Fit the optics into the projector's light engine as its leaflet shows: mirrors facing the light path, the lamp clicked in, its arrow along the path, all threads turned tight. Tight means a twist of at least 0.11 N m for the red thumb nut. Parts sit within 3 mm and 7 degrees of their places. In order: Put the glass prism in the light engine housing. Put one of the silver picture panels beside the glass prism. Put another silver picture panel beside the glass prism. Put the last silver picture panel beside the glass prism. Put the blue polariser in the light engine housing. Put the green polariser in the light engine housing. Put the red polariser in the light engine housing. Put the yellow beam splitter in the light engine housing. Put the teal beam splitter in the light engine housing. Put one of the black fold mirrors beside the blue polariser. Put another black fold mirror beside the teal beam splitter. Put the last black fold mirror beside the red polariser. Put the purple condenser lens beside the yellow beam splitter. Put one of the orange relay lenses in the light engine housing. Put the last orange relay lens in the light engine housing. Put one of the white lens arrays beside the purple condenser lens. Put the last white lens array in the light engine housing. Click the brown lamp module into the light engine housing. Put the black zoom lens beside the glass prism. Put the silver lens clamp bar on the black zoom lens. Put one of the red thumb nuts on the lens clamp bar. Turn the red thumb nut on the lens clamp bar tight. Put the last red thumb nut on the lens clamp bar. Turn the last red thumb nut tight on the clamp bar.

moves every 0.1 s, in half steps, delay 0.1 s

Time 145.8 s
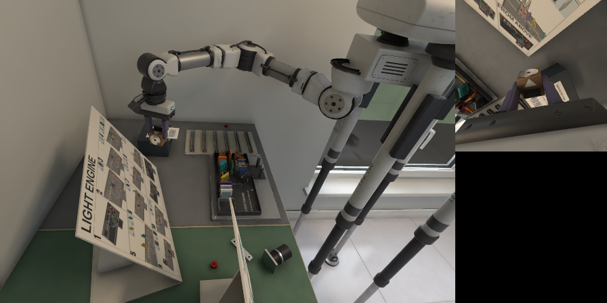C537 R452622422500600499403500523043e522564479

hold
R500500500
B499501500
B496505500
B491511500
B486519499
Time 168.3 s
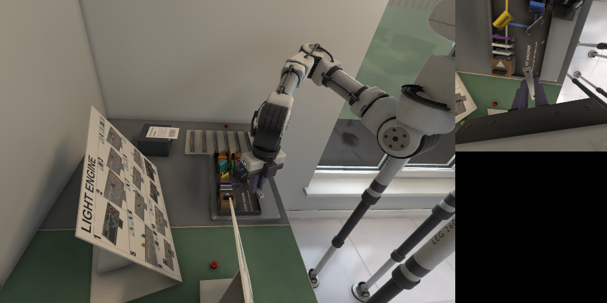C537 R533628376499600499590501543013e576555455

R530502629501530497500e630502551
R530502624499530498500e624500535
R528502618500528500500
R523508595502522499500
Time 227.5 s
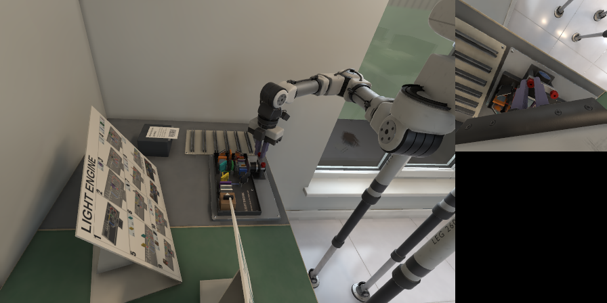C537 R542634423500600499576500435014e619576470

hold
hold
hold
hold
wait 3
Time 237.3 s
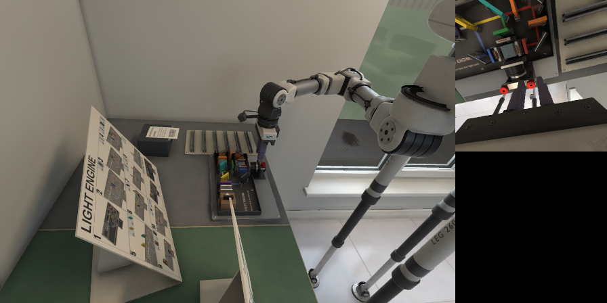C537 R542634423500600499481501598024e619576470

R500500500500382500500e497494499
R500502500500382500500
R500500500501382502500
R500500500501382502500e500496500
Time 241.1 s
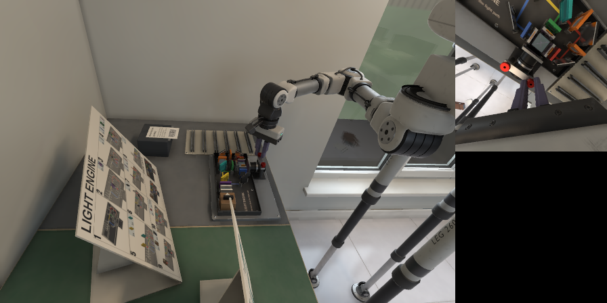C537 R542635423500600500423501564014e619575470

R496500498499618503500e503500501
R496500501499618503500
R496500501499618503500e500498500
R496500501500618500500
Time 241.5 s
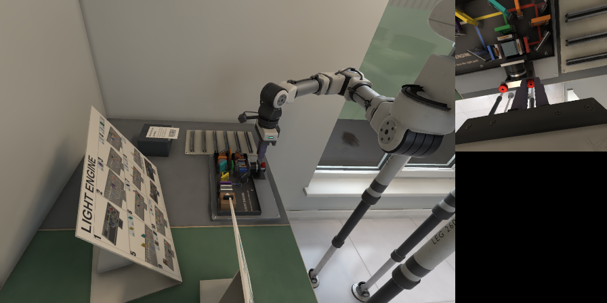C537 R543635423500600499497501600014e619575470

R496500501500618500500
R496500501501620502500e497504499
R496500501501620502500
R497500502501618502500e503502501
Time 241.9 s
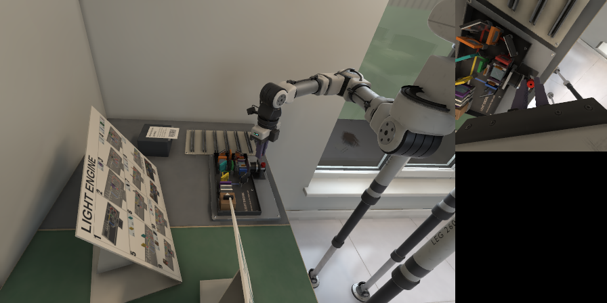C537 R542635423501600499573500569014e619576470

R497500502501618502500e500498500
R497500502501620502500
R497500502500620500500
R498500501500606500500e500500500
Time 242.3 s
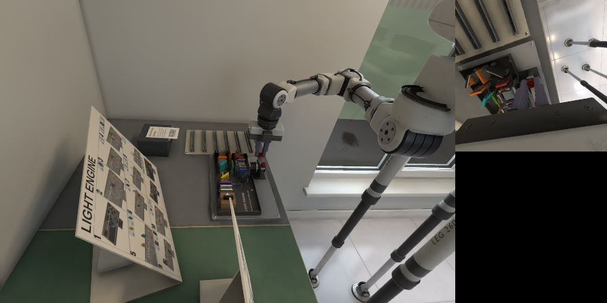C537 R542635423500600499600500492014e619576470

R498500501501582502500
R498500501501552502500
hold
R498500501500506500500
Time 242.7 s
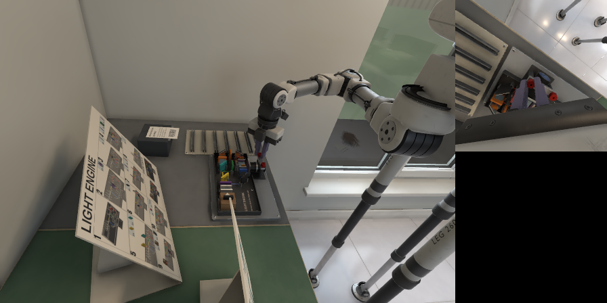C537 R542635423500600500578500438015e619577470

hold
hold
R498500501500500500510
hold
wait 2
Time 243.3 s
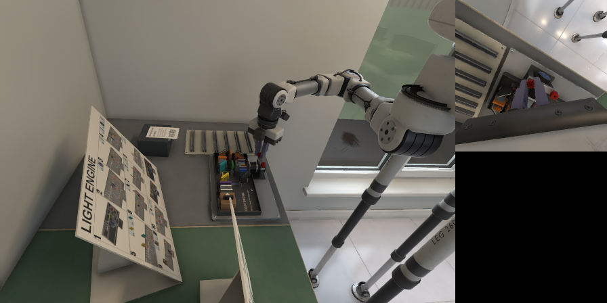C537 R542635423500600499576499435014e619577470

hold
hold
R500500500500484500500
R500500500500460500500
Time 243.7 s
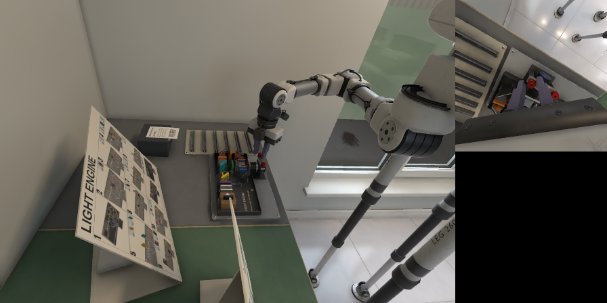C537 R542635423500600499576499435024e619577470

R500500500500432500500e500496500
R500500500500410500500
R500500500500396500500e504492502
R500500500500392500500
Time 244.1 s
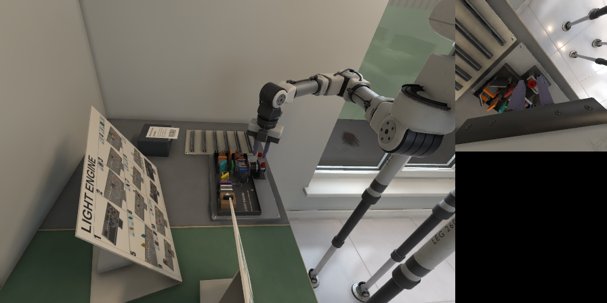C537 R542635423500600500596500473024e619576470

R500500500500390500500
R500498500500390500500e500496500
R500500500500390500500
R500500500500392500500
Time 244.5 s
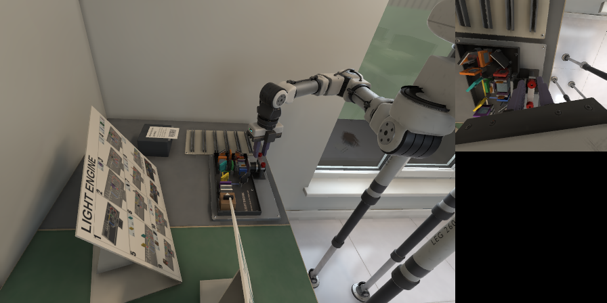C537 R542635423500600499588500548024e619576470

R500502500500392500500e500496500
R500500500500390500500
R500500500500402500500
R500500500500426500500
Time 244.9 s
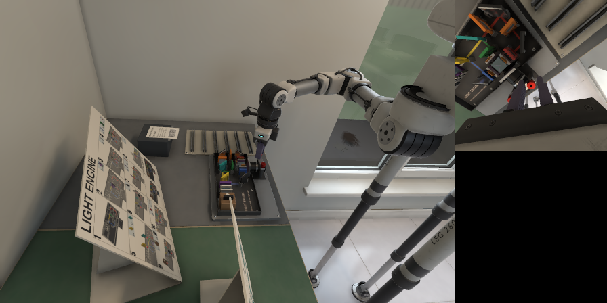C537 R542635423500600500528501596024e619575470

R500500500500454500500
hold
Re498490501
hold
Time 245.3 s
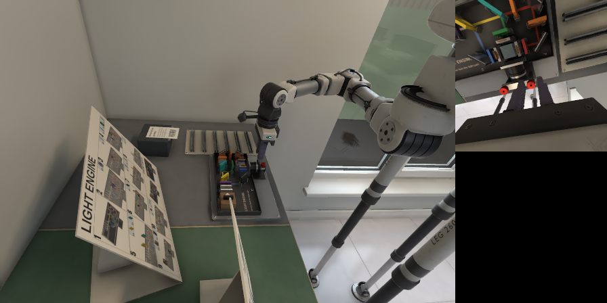C537 R542635423500600499491501600024e619576470

R500500500500500500500
hold
hold
R500500500500500500476
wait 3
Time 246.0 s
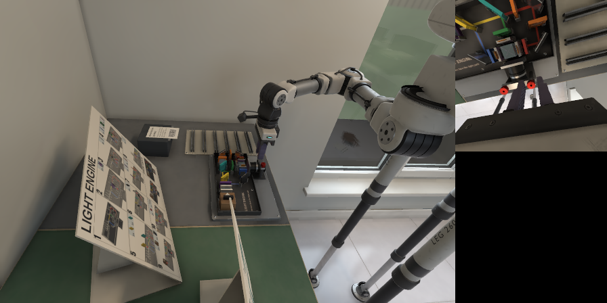C537 R542635423500600499491501600024e619575470

hold
hold
R500500500500510500500
R500500500500526500500
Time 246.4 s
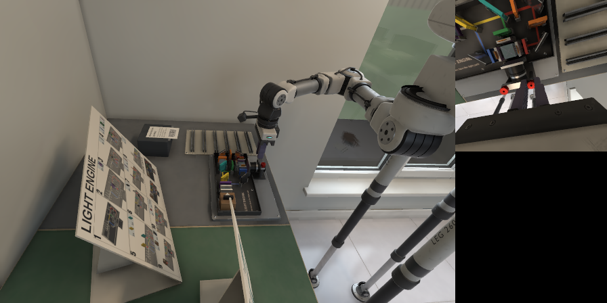C537 R542635423500600499491501600014e619575470

R500500500500534500500
R500500500500534500500
R500500500500526500500
R500500500500514500500
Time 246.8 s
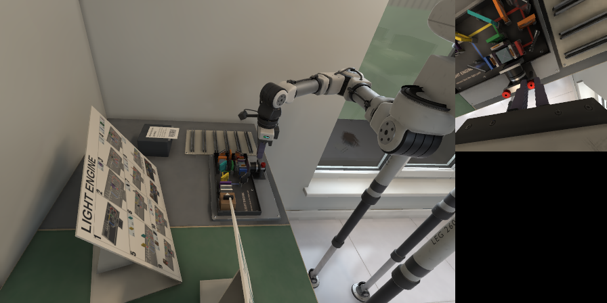C537 R542635423500600499511501599014e619575470

R500500500500506500500
hold
hold
R500500500500518500500
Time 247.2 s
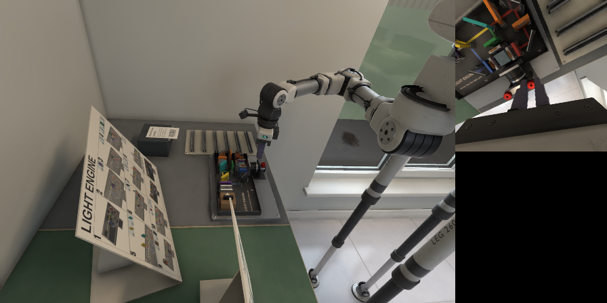C537 R542635423500600499517501599014e619575470

R500500500500534500500
R500500500500538500500
R500500500500532500500
R500500500500520500500
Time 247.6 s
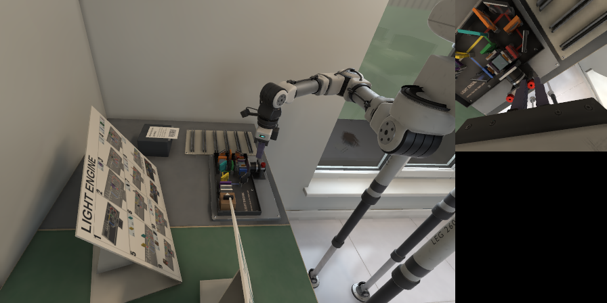C537 R542635423500600500534501594015e619576470

hold
hold
R500500500500518500500e500494500
R500500500500534500500
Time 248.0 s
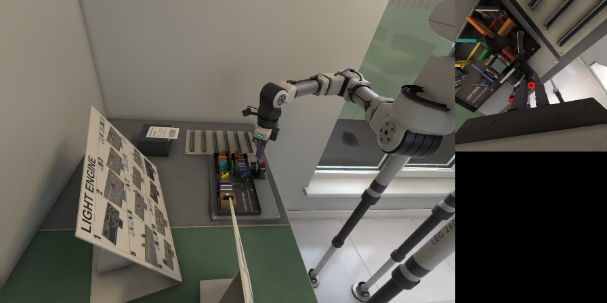C537 R542635423500600500542500591015e619576470

R500500500500538500500
R500500500500532500500
R499500498500520500500
hold
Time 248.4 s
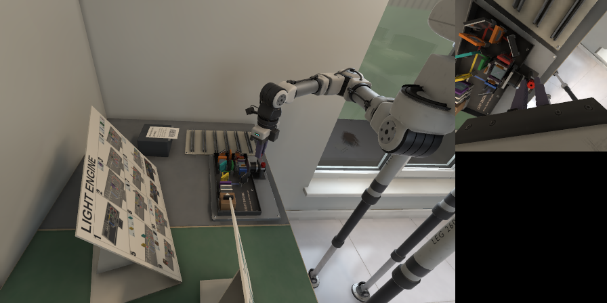C537 R542635423500600500562500579015e619576470

hold
R499500498498516501500
R499500498498532501500
R499500498498536501500e503496501
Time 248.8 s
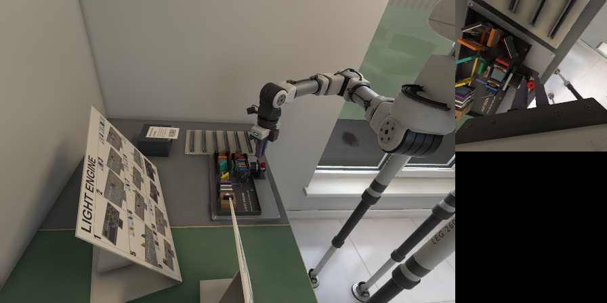C537 R542635423500600500568500574014e619576470

R499500498500532500500
R499500498500520500500
hold
hold
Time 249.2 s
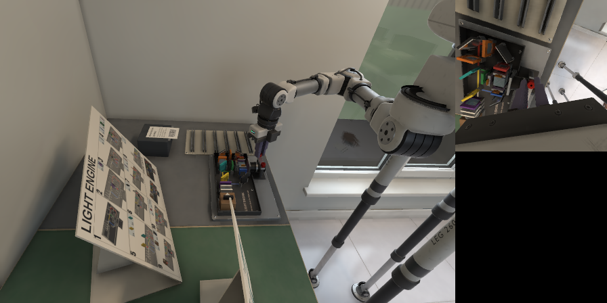C537 R542635423500600500581500558014e619575470

R499500498498518501500
R499500498498534501500
R499500498500540500500
R499500498500534500500
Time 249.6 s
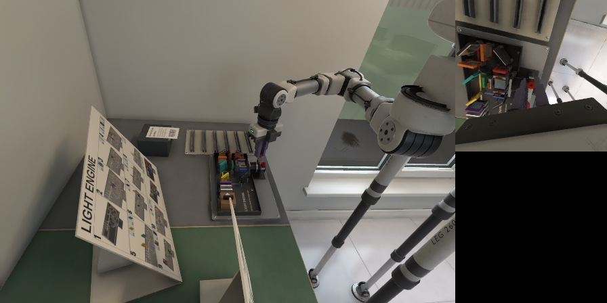C537 R542635423500600499587500549015e619576470

R499500498500520500500
R499500498498508501500
hold
hold
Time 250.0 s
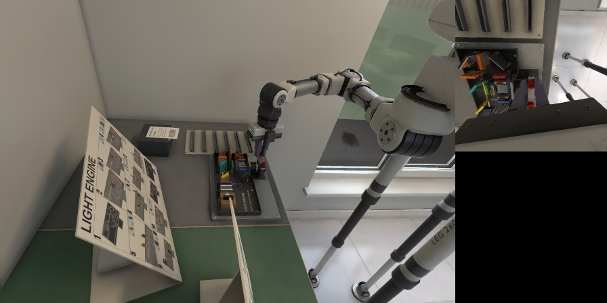C537 R542635423500600500594500534015e619576470

R499500498500518500500
R499500498500534500500
R497500499500538500500e501494502
R497500499498532501500
